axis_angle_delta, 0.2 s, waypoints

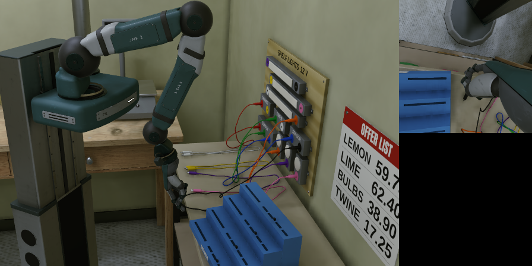R 368 108 93, 85 11 -51, -52 12 -84, 0, tips 33 78 94, 29 110 121, 5 41 64. Base. Camera 879 -1002 854, -37 83 -41, 91 41 2

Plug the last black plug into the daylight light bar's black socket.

position: 1.3 -3.4 -0.8; rotation: -0.13 -0.76 -0.64 4.7; thumb: 0.0 0.0 0.1; index: 0.0 0.1 0.0; middle: 0.0 0.0 0.0
base: 0.0 0.0 0.0
